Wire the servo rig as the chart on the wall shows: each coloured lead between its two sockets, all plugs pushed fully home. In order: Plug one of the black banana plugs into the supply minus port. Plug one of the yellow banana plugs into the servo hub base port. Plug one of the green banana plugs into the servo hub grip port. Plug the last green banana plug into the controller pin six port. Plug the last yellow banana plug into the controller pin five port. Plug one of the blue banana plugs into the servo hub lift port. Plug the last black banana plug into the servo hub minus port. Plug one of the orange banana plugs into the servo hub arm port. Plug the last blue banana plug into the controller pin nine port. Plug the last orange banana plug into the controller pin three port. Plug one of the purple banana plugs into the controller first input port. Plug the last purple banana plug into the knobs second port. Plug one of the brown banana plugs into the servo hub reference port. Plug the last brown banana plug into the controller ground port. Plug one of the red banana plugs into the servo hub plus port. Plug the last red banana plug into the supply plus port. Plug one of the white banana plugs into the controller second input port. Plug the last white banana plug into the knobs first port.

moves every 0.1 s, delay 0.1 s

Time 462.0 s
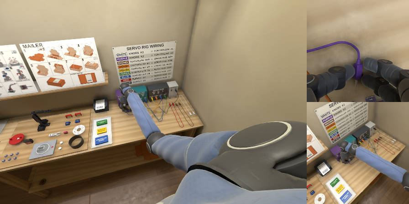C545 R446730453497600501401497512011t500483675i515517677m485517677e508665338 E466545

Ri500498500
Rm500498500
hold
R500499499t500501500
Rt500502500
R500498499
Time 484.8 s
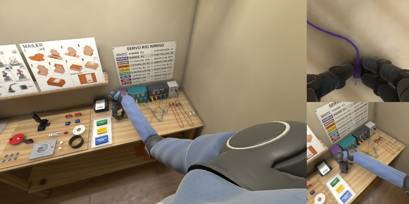C545 R432730437504600505437507423011t500483677i515516678m485517678e506667333 E466545

Rt500502499i500499499m500499499
Rt500505498i500497499m500497499
Rt500508496i500495498m500495498
Rt500509496i500494498m500494498
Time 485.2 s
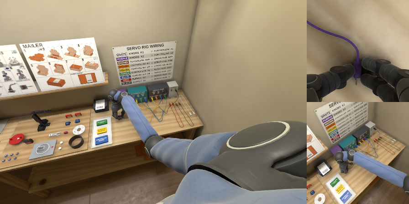C545 R432730437504600505437507423009t500484677i515516678m485516678e506667333 E466545

hold
Ri500493498m500493498
hold
hold
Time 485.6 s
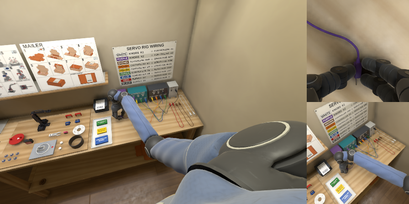C545 R432730437504600505437506423008t500485676i515515678m485515678e506667333 E466545

R500498499t500504499i500497499m500497499
R500497499t500501500i500501500m500501500
Rt500499500i500502500m500502500
Rt500497500i500503500m500503500
R500498498500499500500m500503500
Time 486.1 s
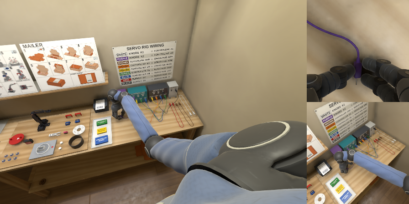C545 R432729437504600505437507423010t500484677i515517678m485517678e506667333 E466545

R501498497500497500500i500502500m500502500
R501499498t500498500i500501500m500501500
R500500499
R499500499
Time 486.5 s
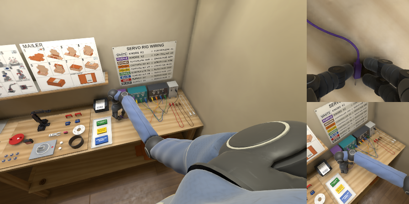C545 R433730436504600505439506421015t500481677i515519678m485519678e506667333 E466545

hold
Rt500505500i500496500m500496500
Rt500506500i500495500m500495500
hold
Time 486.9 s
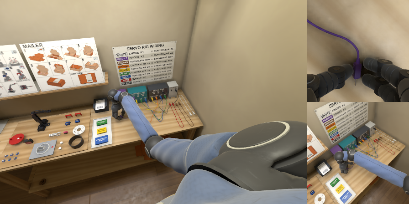C545 R432730437504600505439506421012t500482677i515517678m485517678e506667333 E466545

Rt500501499i500501500m500499500
Rt500504498i500498499m500498499
Rt500507496i500496498m500496498
Rt500510496i500493498m500494498
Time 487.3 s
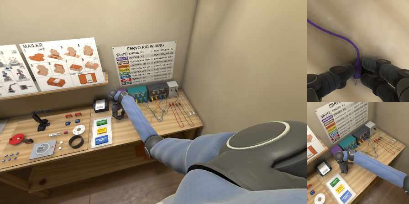C545 R432730437504600505439506421010t500484677i515516678m485516678e506667333 E466545

Rm500494498
Rt500508497
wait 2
R500498499500501501500t500511496i500491497m500491497
R501496499498501502500t500513495i500489496m500489496
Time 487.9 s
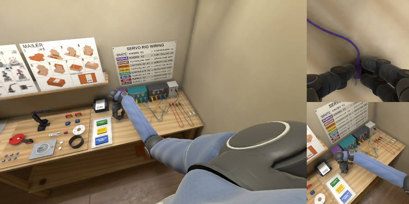C545 R432730437504600505439506421008t500485676i515516678m485515678e506667333 E466545

R500495499497501502500
R499495499498501502500t500514494
R499494499498502501500
R501493500499503501500i500489496
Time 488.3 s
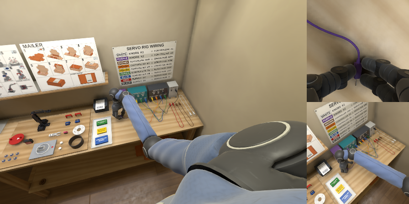C545 R432729436501600501438502422007t500486676i515515678m485514678e503667332 E466545

R501492502500504501500
R501493502500504500500
R500494500
R500497499
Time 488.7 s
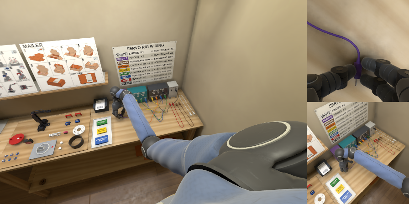C545 R433726437500600500433500425007t500486676i515515678m485514678e502666332 E466545

hold
hold
R503487499500504500500
R507474500500508500500
R509466501500512500500
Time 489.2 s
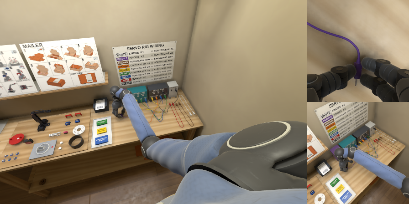C545 R433724438500600500431500427007t500486676i515515678m485514678e501666331 E466545

R510465503500514500500
R510471510499515502500
R510480517497516504500
R509490522496516506500
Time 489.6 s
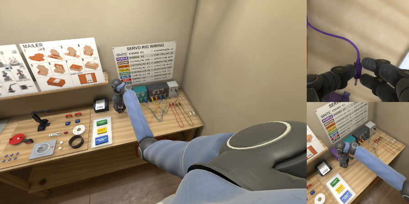C545 R438711441498600500418498443007t500486676i515515678m485514678e497665330 E466545

R508496526496515507500
R506497529497513506500
R503498530498511506500
R500498527499507504500
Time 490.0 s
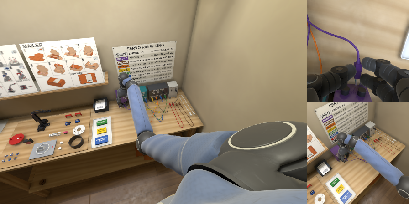C545 R441709452487599494408486463007t500486676i515515678m485514678e495660337 E466545

R497497522
R497497512
hold
hold
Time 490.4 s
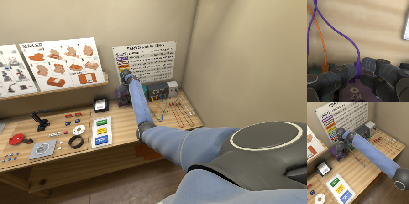C545 R440708462483598494406482470007t500486676i515515678m485514678e495653346 E466545

hold
R499499503501501500500
R498499507502502500500
R498498507
